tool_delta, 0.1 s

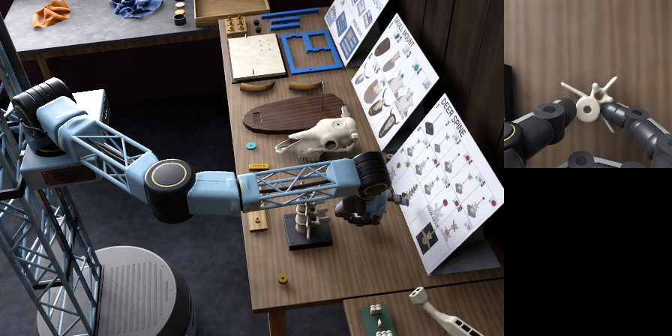R 211 1147 1042, 1 93 38, 100 0 -1, 23, tips 0 -23 177, 30 125 157, 0 24 179, -30 -25 119. Base. Camera 2041, -5 67 74, 100 8 0

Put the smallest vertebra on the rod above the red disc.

R520498452500500500485t500508498i500502497m500485495r500500501
